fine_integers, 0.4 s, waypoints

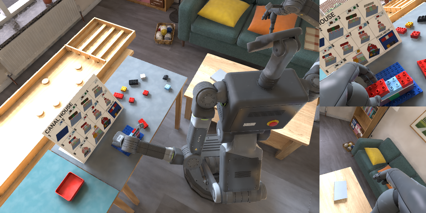R 452 -183 422, 0 0 -100, 100 0 0, 96, tips 15 -12 123, 21 106 124, 4 106 125, -13 107 122, -28 104 102. L -23 621 95, 14 -10 -98, -59 -81 0, 26, tips 15 -27 124, 24 -67 125, 6 -67 125, -10 -43 56, -22 -42 51. Base. Camera -509 416 1207, 53 1 -85, -5 -100 -4
45153,-18260,42180,-22209,-22203,-50,9600,1494,-1202,12307,2111,10564,12424,394,10633,12532,-1255,10668,12163,-2815,10436,10223,-2341,62139,9473,29281,-9523,2566,2554,1489,-2663,12391,2414,-6714,12525,578,-6719,12485,-1005,-4341,5566,-2176,-4172,5114,0,0,0

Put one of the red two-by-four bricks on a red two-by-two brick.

45146,-18424,42159,-22211,-22206,-48,9600,1492,-1200,12307,2112,10562,12425,393,10631,12533,-1256,10666,12164,-2815,10434,10224,-2317,61984,8074,29273,-9517,2569,1070,1801,-5656,11291,2206,-5121,12027,522,-5226,11888,-1019,-4373,5537,-2138,-4169,5120,-3,-2,2
